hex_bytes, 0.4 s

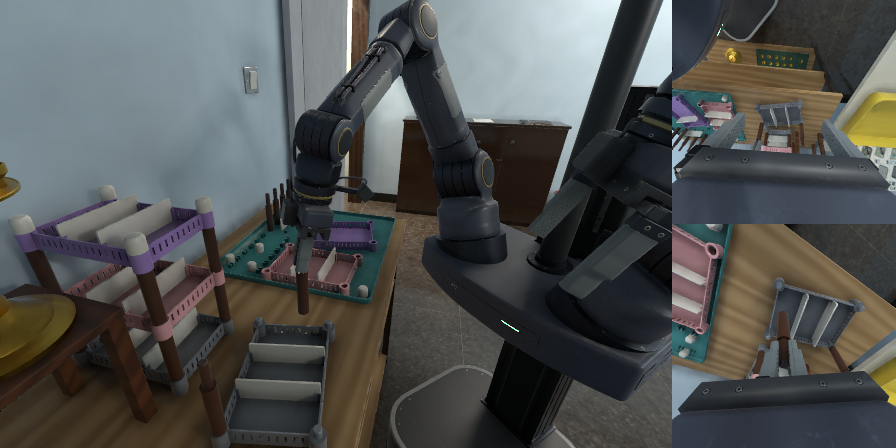R -62 307 477, -20 98 -6, 28 0 -96, 13. L 237 169 290, -39 91 12, -29 0 -96, 110. Base. Camera 1273, 0 43 90, 100 0 0

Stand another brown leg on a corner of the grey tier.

742DFE8547A980F652FFF800800800800800800000800800800
